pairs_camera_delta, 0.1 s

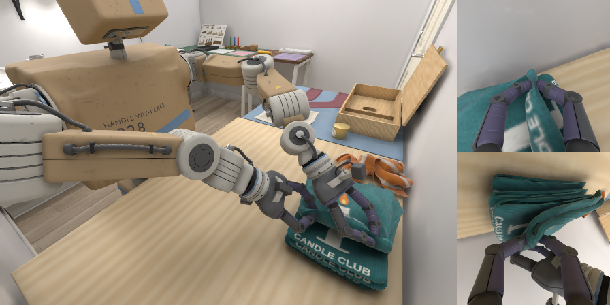R 181 129 455, 83 43 36, 21 -83 51, 2, tips 0 -11 143, 0 8 143. L 275 161 405, 55 81 -21, -79 42 -44, 3, tips 0 11 144, 0 -8 143. Base. Camera 468, -1 -82 -57

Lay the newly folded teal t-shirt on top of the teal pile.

R: position x=-1 y=+1 z=-1 grip=-2 thumb thumb_x=+0 thumb_y=+20 thumb_z=-11 index index_x=+0 index_y=-29 index_z=-18 | L: position x=-1 y=+2 z=+0 rotation rx=+0.1 ry=+0.3 rz=-0.4 grip=-3 thumb thumb_x=+0 thumb_y=-22 thumb_z=-12 index index_x=+0 index_y=+30 index_z=-18 | base forward=+0 left=+0 turn_left=+0.0
